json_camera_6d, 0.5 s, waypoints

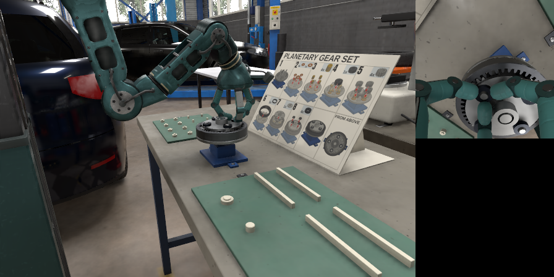R 77 -49 820, 5 95 32, -78 24 -57, 18, tips 0 -18 136, 15 8 136, -14 8 136. Base. Camera 318, -5 -94 -32
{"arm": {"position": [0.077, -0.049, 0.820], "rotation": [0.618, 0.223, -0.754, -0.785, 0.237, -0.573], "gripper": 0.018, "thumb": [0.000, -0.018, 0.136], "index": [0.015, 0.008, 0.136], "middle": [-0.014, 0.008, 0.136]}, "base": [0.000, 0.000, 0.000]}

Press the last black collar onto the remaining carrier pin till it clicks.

{"arm": {"position": [0.077, -0.052, 0.819], "rotation": [0.618, 0.221, -0.755, -0.784, 0.240, -0.572], "gripper": 0.020, "thumb": [0.000, -0.019, 0.136], "index": [0.016, 0.009, 0.137], "middle": [-0.015, 0.009, 0.137]}, "base": [0.000, 0.000, 0.000]}
